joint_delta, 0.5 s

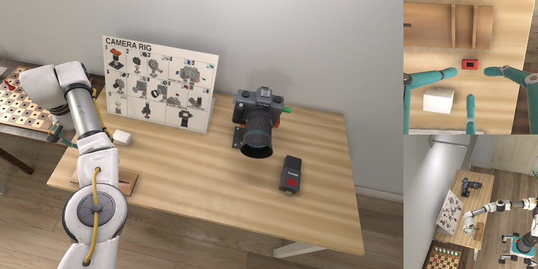R joints 92 -10 -72 31 -109 94 157, 692 150 68, 0 0 -100, 47 88 0, 52, tips 0 -32 199, 28 16 200, -28 16 200. Torso joints 243. Base. Camera 392 -295 767, 52 9 -85, 21 -98 2

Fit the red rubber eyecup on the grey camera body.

R482503493504495484501501t500500500i500500500m500500500 B500500500
